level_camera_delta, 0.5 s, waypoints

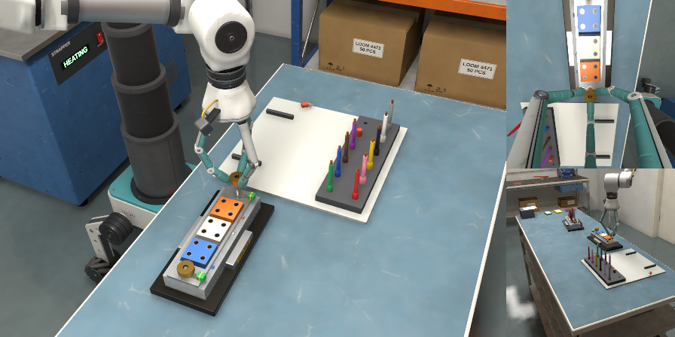R -62 658 708, 0 100 0, -57 0 82, 21, tips 0 -18 198, 14 8 199, -16 9 199. Base. Camera 754, -3 67 74, 100 5 0

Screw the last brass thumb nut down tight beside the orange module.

R500511500500499500486t500509497i486492495m514492495 B500500500
